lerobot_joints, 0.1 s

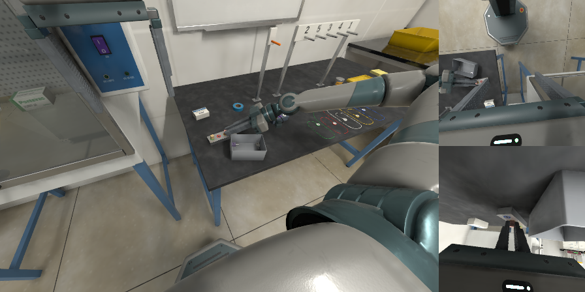R joints -55 104 34 124 129 -18 -53, 538 -273 38, 41 71 -57, -87 50 0, 13. L joints 122 17 -79 102 125 -101 92, 441 3 322, 0 0 -100, 0 100 0, 128. Torso joints 577. Camera 124 -35 479, 60 -28 -75, -43 -90 0
{"right_j1.pos": -55.3, "right_j2.pos": 104.2, "right_j3.pos": 34.1, "right_j4.pos": 123.5, "right_j5.pos": 129.4, "right_j6.pos": -17.6, "right_j7.pos": -52.7, "right_grip.pos": 10, "left_j1.pos": 121.9, "left_j2.pos": 16.8, "left_j3.pos": -79.2, "left_j4.pos": 102.3, "left_j5.pos": 124.7, "left_j6.pos": -101.2, "left_j7.pos": 92.1, "left_grip.pos": 100, "t1.pos": 576.5}

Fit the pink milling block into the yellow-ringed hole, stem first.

{"right_j1.pos": -55.3, "right_j2.pos": 104.6, "right_j3.pos": 33.6, "right_j4.pos": 123.3, "right_j5.pos": 129.4, "right_j6.pos": -17.4, "right_j7.pos": -52.5, "right_grip.pos": 0, "left_j1.pos": 121.8, "left_j2.pos": 16.7, "left_j3.pos": -79.2, "left_j4.pos": 102.2, "left_j5.pos": 124.7, "left_j6.pos": -101.2, "left_j7.pos": 92.0, "left_grip.pos": 100, "t1.pos": 576.3}
